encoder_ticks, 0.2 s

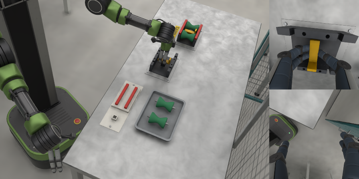R joints 4 33 48 20 -114 30, 596 -222 94, 4 1 -100, 84 -54 3, 126, tips 0 -75 146, 12 74 147, -12 74 147. L joints 31 16 67 -36 -78 -89, 478 521 48, 8 -4 -100, -42 90 -8, 16, tips 0 16 144, 12 -17 146, -12 -17 146. Torso joints 816. Base. Camera 1127 -413 1173, -41 47 -78, 67 74 9
2096,2421,2594,2276,754,2394,126,0,-75,146,12,74,147,-12,74,147,2402,2229,2809,1639,1163,1040,16,0,16,144,12,-17,146,-12,-17,146,816,0,0,2048

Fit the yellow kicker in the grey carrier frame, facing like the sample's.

2096,2421,2594,2276,753,2394,126,0,-75,146,12,74,147,-12,74,147,2402,2222,2818,1638,1172,1033,1,0,12,143,12,-13,145,-12,-13,145,816,0,0,2048
